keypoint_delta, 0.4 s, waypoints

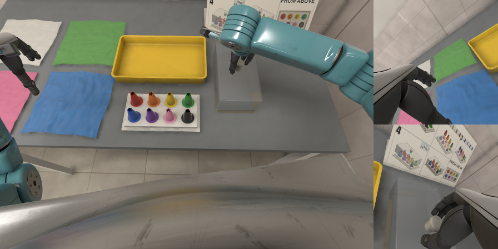R 168 452 414, 0 100 -1, 69 1 73, 44, tips 15 17 125, 21 77 126, 4 77 125. L -389 364 309, 0 100 0, 33 0 -94, 96, tips 15 12 123, 21 -106 124, 4 -106 125. Base. Head -9 66. Camera 546, 0 91 41, 100 0 0

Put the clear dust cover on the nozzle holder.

R500500500509500510491500490t500506500i500491500m500492500 L500500500 B500500500 E500500
